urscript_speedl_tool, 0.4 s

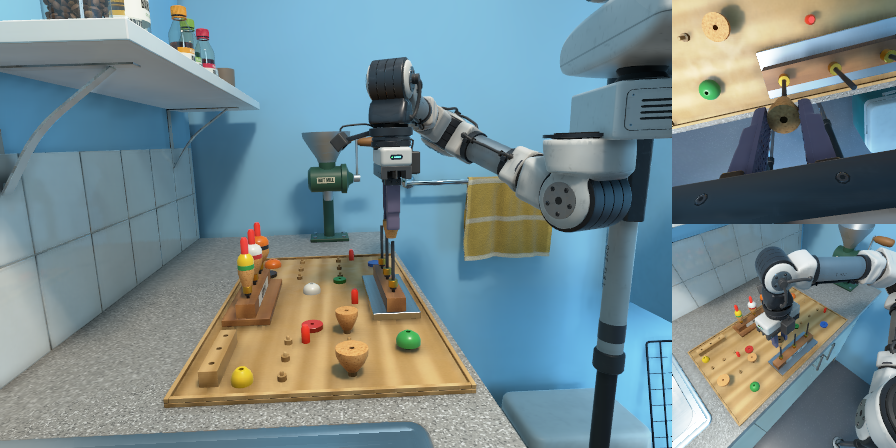R 88 130 699, 0 100 0, -2 0 100, 27. Base. Camera 299, -1 19 98, 100 3 0

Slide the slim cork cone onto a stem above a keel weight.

speedl(in_tool([-0.002, 0.000, 0.069, 0.00, 0.00, 0.00]), a=5)
rq_move(216)
set_base([0.000, 0.000, 0.000])
